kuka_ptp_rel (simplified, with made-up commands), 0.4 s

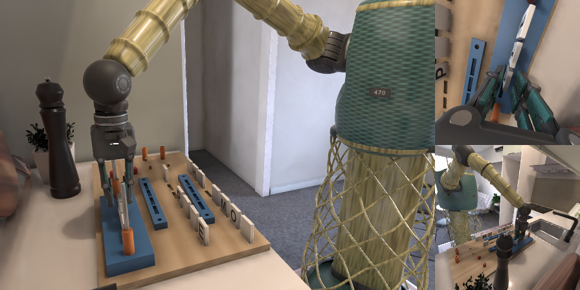R joints 120 18 14 72 -28 -51 -52, 913 -338 94, 1 -1 -100, 88 -48 1, 23. Torso joints 730. Base. Camera 1230 186 381, -74 -60 -30, -63 78 0

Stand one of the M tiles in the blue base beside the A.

PTP_REL {A1 5.64, A2 -1.07, A3 -0.99, A4 7.90, A5 0.01, A6 1.97, A7 3.18}
